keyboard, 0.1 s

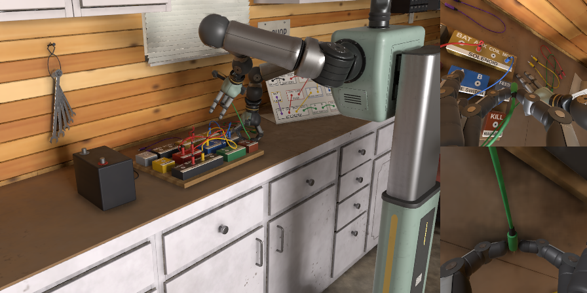R 115 657 1916, -11 99 2, -98 -11 19, 13, tips 0 -17 128, 23 102 129, 0 14 130, -23 102 130. L 14 433 1770, -27 75 60, 52 -42 75, 5, tips 0 12 144, 23 -78 145, 0 -10 146, -23 -77 145. Base. Camera 658, -1 33 94, 100 2 0

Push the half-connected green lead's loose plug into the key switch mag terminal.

R> x9 middle 0 -1 0 L> x5
